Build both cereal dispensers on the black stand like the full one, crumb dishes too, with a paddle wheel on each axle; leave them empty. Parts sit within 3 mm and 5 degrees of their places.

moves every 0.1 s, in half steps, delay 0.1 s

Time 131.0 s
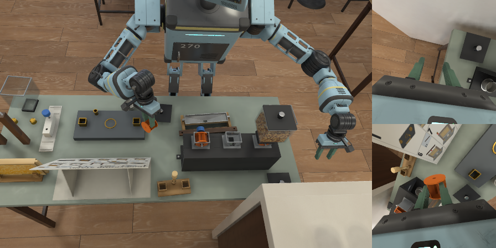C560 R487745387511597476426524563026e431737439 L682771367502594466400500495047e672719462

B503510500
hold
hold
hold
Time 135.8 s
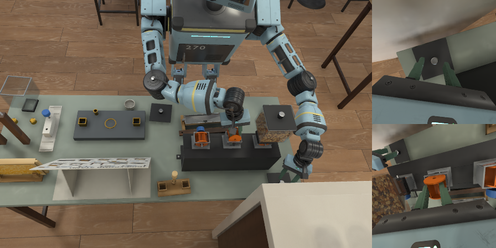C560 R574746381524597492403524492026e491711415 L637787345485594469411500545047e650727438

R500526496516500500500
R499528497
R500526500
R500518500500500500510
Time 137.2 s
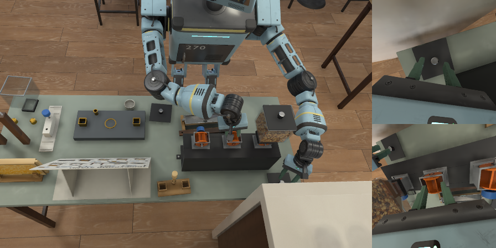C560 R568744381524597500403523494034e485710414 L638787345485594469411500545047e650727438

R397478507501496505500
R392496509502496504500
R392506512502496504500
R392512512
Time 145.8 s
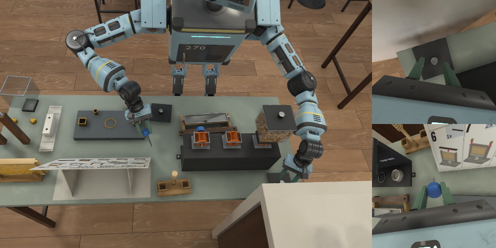C560 R485775393534579449406525475032e405722466 L637787345485594470411500545047e650727438

R603516511481508489500
R602512518480510488500e555582471
R601506522477510488500e563586477
R601500526477510488500e574592486
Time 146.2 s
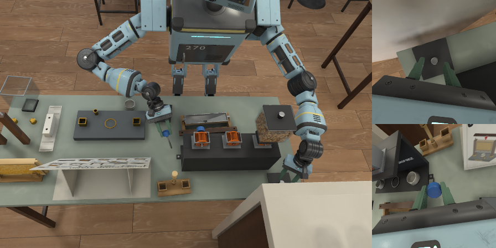C560 R508778396537567435407530478032e417740459 L637787345485594470411500545047e650727438

R598496532478512486500e582594496
R597488536478514486500e591592504
R594480538475514487500e597586510
R591474544475516487500e603580516
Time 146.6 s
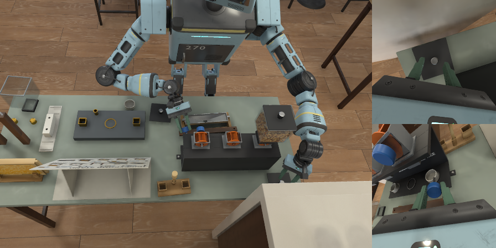C560 R530776403536551422408535481032e437760459 L637786345485594469411500545047e650727438

R587468546475516487500e609572522
R585460545472518488500e612560524
R583456541472518488500e616548524
R581452536473520486500e619536521
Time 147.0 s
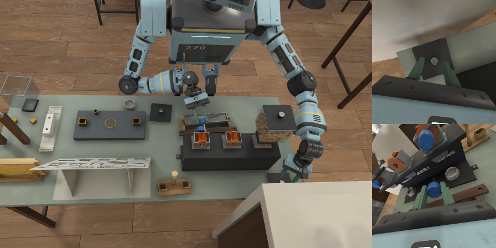C560 R549769412528531409410541486032e462774463 L637787345485594470411500545047e650727438

R576452525473522486500e614522516
R569456507474522489500e605508508
R559466487476520490500e592496500
R550476476479516492500e571490494
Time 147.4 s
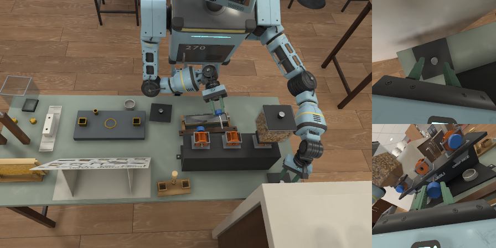C560 R565759416514510402412547492032e486776465 L637787345485594469411500545047e650727438

R532486475485512493500e549490492
R516494482493508496500
R508498491497504498500
R502498497
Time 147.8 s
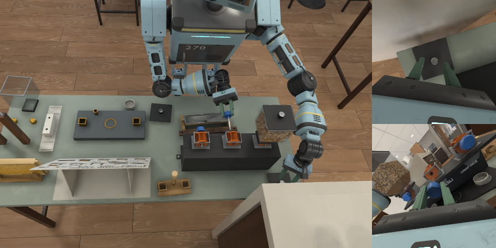C560 R572756411506500400414550495032e493775464 L637787345485594470411500545047e650727438

hold
hold
R500494493502498501500
R500488488
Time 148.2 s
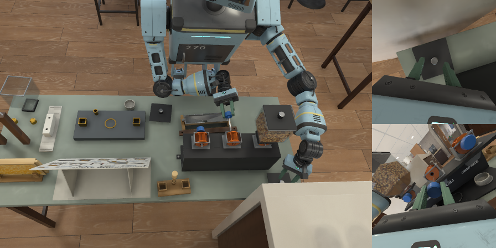C560 R572755410506500400414550495032e493775463 L637787345485594470411500545047e650727438

R501484487502498501500
R502486489502496501500
R501492491
R499498495
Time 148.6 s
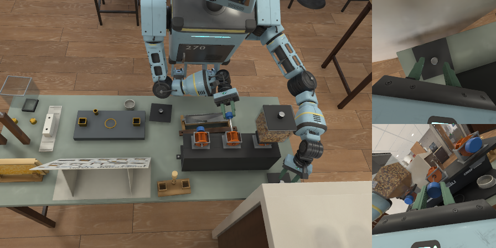C560 R572752408508501400413549493032e493774462 L637787345485594470411500545047e650727438

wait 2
R500500500
R501500498498502499500
R500500493
R501500487
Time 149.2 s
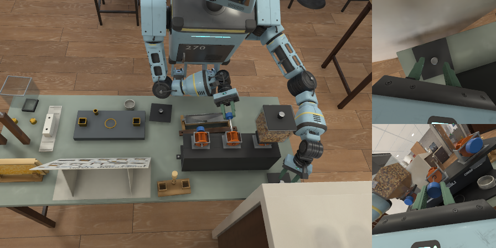C560 R572752407507500400413550494032e493774461 L637787345485594470411500545047e650727438

R501502482
R503502480
R503502476e500492484
R502500471
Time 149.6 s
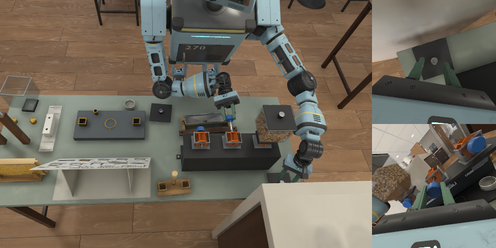C560 R572753403507500400414550494032e493773459 L637787345485594470411500545047e650727438

R502500466
R504500467
R503500472
R501500475
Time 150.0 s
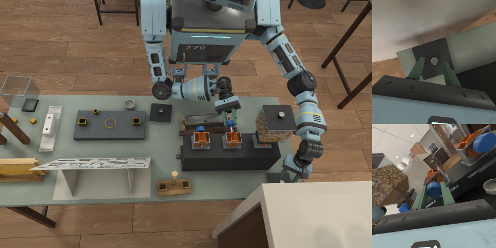C560 R573753396507500400413550494032e494771456 L637787345485594470411500545047e650727438

R502500478
R501500479
R501498482
R502500485
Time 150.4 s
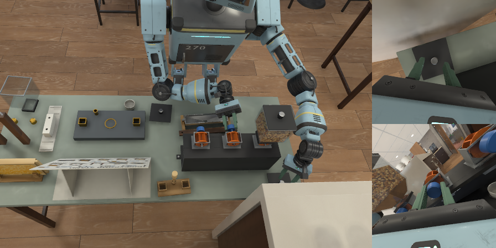C560 R573753391507500400413550494032e494770455 L637787345485594470411500545047e650727438

R501500491
hold
hold
R499500497
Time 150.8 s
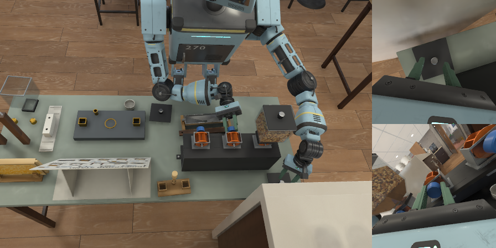C560 R573753390507500400413550494032e494770454 L637787345485594470411500545047e650727438

R500500496e500494493
R500500496e501494491
hold
hold
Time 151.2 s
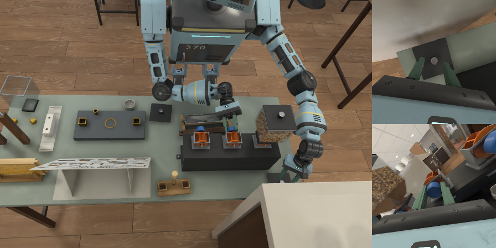C560 R573753389507500400413550494032e494769453 L637787345485594470411500545047e650727438

hold
L496514495
L491530492
L491538492
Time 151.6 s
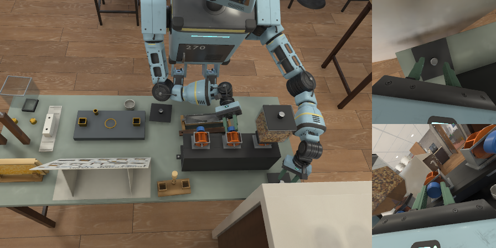C560 R573753389507500400413550494032e494769453 L636790345485594470411500545047e648728437

L495538492
L498534496
L498528499
L502516501
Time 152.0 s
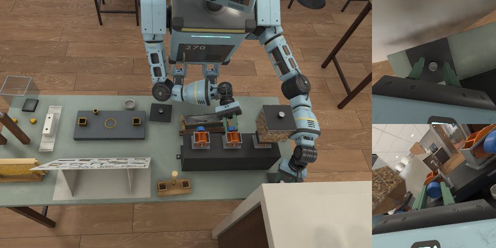C560 R573753389507500400413550494032e494769453 L636797344485594470411500545047e644731436

L500506500
hold
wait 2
R500502496500500500519 L500500500500500500460
L500500500500500500460
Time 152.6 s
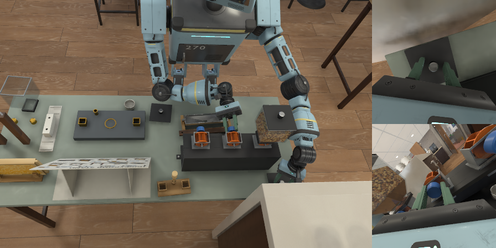C560 R573753389507500400413550494035e494769453 L636798344485594469411500545047e644731436

L501500498500500500460
L500500500500500500469
hold
hold
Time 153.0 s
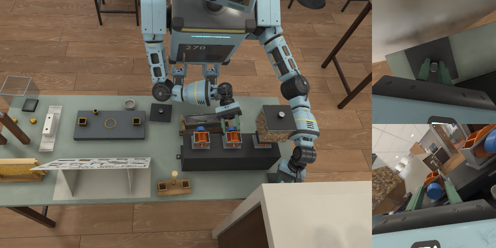C560 R573753389507500400413550494051e494769453 L636798344485594469411500545021e644731436

R500500504 L500496500
R499500518 L500478500
R495500532 L500454500
R486500546 L502426501
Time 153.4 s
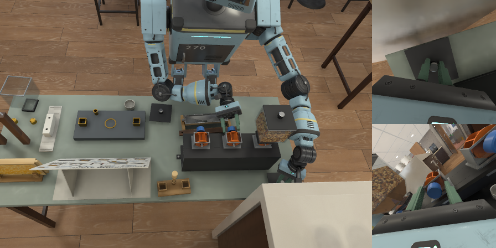C560 R573753391507500400413550494051e493770455 L635795344485594469411500545021e646730437

R473502552500498500492 L501406503
R445504544e444516515 L499394502
R421502527500500500480e420512508 L497394505e525454501
R407504514e410508509 L496394502e520450498
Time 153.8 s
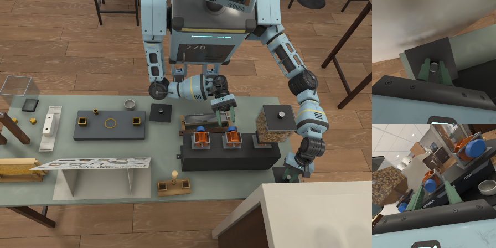C560 R564753401509501400414550493051e482774459 L635774344485594469411500545021e653721438

R406504508e408502509 L498394503502498501500
R414504503e414496511 L495396504
R423504503500502500500e425492511 L495394504
R441504501 L492394505
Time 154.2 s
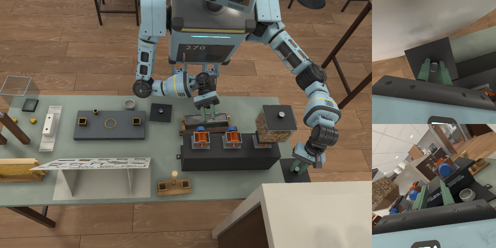C560 R544754403508501400413550493031e463773462 L635750346485594470410500544021e655711437

R461502499 L491396504
R479500499 L489396503
L487394502500498500500
L481396500497496501500
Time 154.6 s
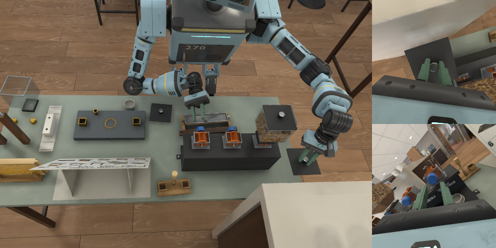C560 R537755403508501400413550494031e457772463 L633727347485594470410500544021e652700434

L472398499497494501500
L461404502497492501500
L449410506497490501500e474448489
L443420521500488500500e482452496
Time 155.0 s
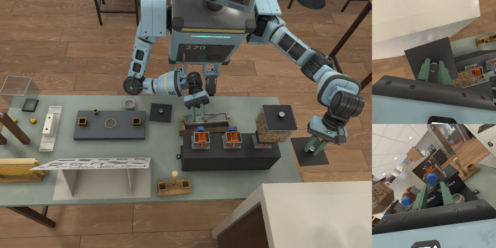C560 R537755403508501400413550494031e457772463 L626705347486593467408500539021e647689431

L440424536500488500500e488464500
L440430548500490500500e495470504
L448438555502492501500e502464508
L463454545503494499500e506462513
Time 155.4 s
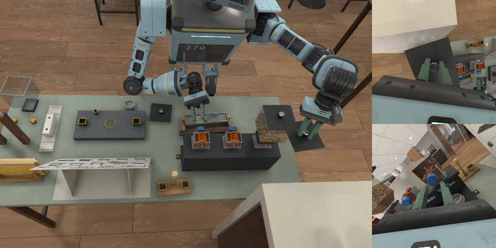C560 R537755403508501400413550494031e457773463 L613689356489593466405500531021e646681432

L474468531502494501500e505468510
L486484515e503482507
Re502504497 Le501494503
hold
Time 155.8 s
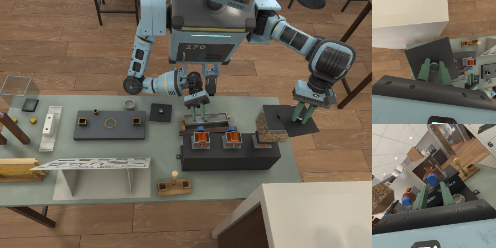C560 R537755404508501400413550494031e457772463 L608683363490594467404500528021e646676434

hold
hold
hold
L500502500
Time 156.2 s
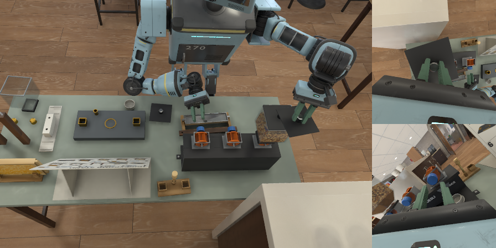C560 R537755403508501400413550494031e457772463 L608683362490594467404499528021e646676434

R500502500
L500500500
hold
hold
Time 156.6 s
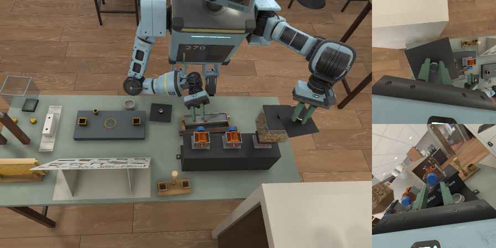C560 R537755403508501400413550494031e457772463 L608683362490594467404499528021e646676434

B496498500
B486492500
B472484499
B462478499
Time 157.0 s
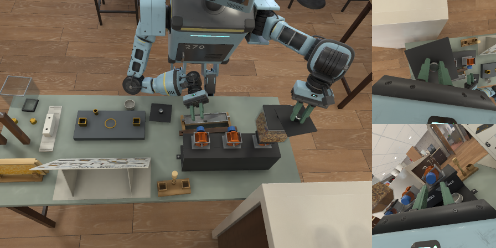C560 R534756408507502400413550494031e453772469 L605684367489594468404499528021e642676440

R494496510498500499500 B460476499
B465479499
B476487499
B491495500
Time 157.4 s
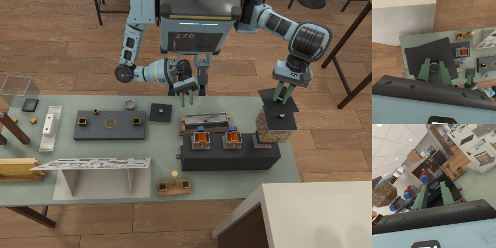C560 R522755425507500400414550494031e444772484 L593683384490594467404500529021e633676454

L507506493
hold
hold
hold
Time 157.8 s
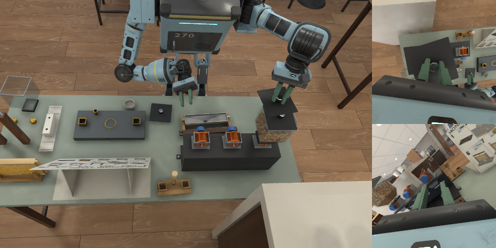C560 R523755424507501400413550494031e444772483 L594684382489594467404499529021e633676454

hold
hold
hold
hold
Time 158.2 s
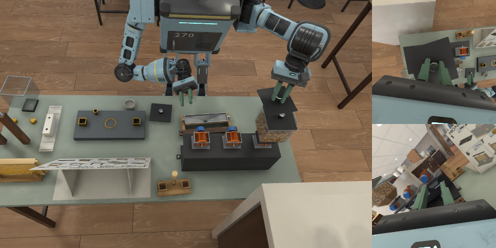C560 R523755424507501400413550494031e444772484 L594683382490594467404499529021e633676454

hold
R477496495503506502500
R452492487509514505500
R426492476513522506500e478492498
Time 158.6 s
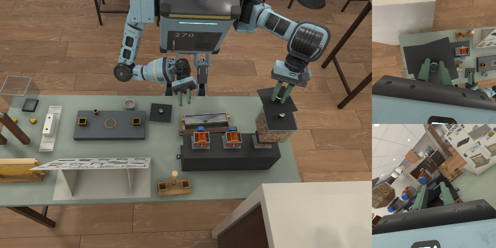C560 R518754423502504400412548500031e442772484 L594683383490594467404499529021e633676454

R406492466516528505500e472486492
R397492461517532506500e470484491
R395494462518532504500e472484492
R394498463520530503500e469484493
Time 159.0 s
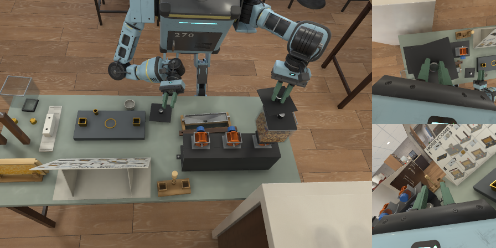C560 R496753415479517404414544526031e435769483 L594683383490594467404499529021e633676454

R393498465521530501500e469484497
R393498468519528500500e478494513
R390500473520528498500
R391504483521526496500
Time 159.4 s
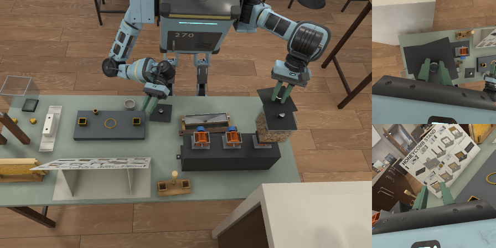C560 R472753408460531414422538550031e429766484 L594684383490594467404499529021e633676454

R391500487521524496500
R390500496519524495500e455474508
R390498503519522493500e451472512
R392498512520520491500e451472519
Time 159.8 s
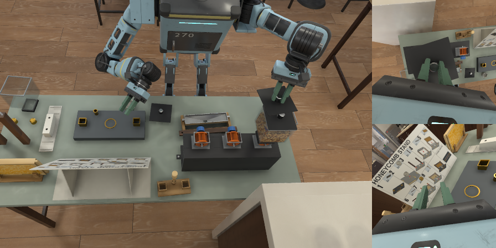C560 R447753407447545428434532568031e419761487 L594683383490594467404499529021e633676454

R394496517520518491500e451472526
R395494523518516490500e451470531
R395496527518516490500e448466536
R396494533518516490500e444456541
